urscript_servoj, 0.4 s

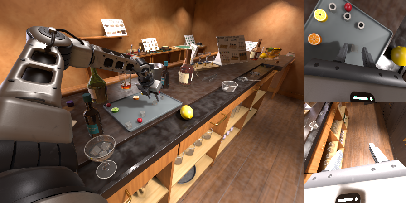R joints 113 64 -91 119 63 -64 -125, 530 -232 247, 84 12 -53, 14 -99 0, 76. L joints -40 115 19 85 -83 42 30, 521 518 51, 48 14 -87, 29 -96 0, 40. Torso joints 483. Base. Head 48 30. Camera 101 67 382, 58 64 -50, 74 -67 0
servoj([1.9641, 1.1205, -1.5906, 2.0846, 1.0947, -1.1205, -2.1740]) # right
rq_move(78) # right
servoj([-0.6938, 2.0104, 0.3293, 1.4918, -1.4471, 0.7355, 0.5208]) # left
rq_move(162) # left
set_torso([0.483])
set_base([0.000, 0.000, 0.0000])
set_head([0.8365, 0.5228])

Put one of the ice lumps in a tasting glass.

servoj([-0.7398, 2.0174, 0.3259, 1.4873, -1.4569, 0.6881, 0.5382]) # left
set_head([0.8335, 0.5231])
